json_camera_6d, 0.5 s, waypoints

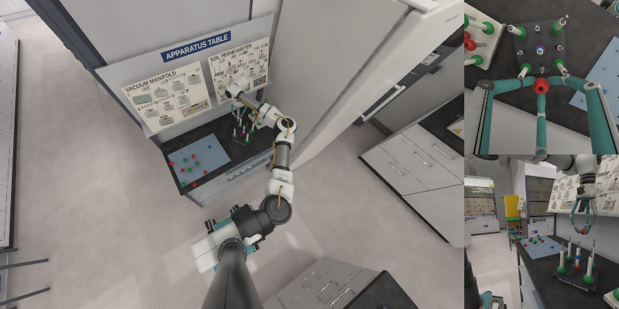R 45 -272 1143, 1 44 90, -89 41 -19, 23, tips 0 -19 199, 15 8 199, -15 8 199. Base. Camera 1111, 0 -44 -90
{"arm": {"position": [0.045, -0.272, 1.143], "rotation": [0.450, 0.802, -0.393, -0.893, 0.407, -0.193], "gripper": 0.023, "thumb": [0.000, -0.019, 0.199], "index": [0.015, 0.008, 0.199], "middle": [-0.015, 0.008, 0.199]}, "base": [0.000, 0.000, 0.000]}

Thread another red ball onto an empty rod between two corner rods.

{"arm": {"position": [0.043, -0.244, 1.189], "rotation": [0.451, 0.808, -0.379, -0.893, 0.402, -0.204], "gripper": 0.008, "thumb": [0.000, -0.007, 0.196], "index": [0.001, -0.001, 0.193], "middle": [-0.002, -0.001, 0.194]}, "base": [0.000, 0.000, 0.000]}
